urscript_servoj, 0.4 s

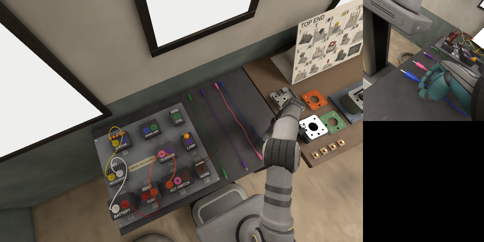R joints 29 63 -30 73 -145 -94 29, 321 -261 8, -31 0 -95, -2 100 1, 0, tips 15 32 91, 16 44 92, 5 37 56. Torso joints 584. Base. Camera 282 130 901, 35 -11 -93, -45 -89 -6
servoj([0.5002, 1.1017, -0.5297, 1.2723, -2.5331, -1.6378, 0.4990])
rq_move(255)
set_thumb([0.015, 0.032, 0.091])
set_index([0.016, 0.044, 0.092])
set_middle([0.005, 0.037, 0.056])
set_torso([0.584])
set_base([0.000, 0.000, 0.0000])

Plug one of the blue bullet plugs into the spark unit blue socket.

servoj([0.5288, 1.1677, -0.5292, 1.1781, -2.5469, -1.6576, 0.4830])
set_thumb([0.015, 0.035, 0.089])
set_index([0.016, 0.041, 0.090])
set_base([0.000, 0.000, -0.0001])
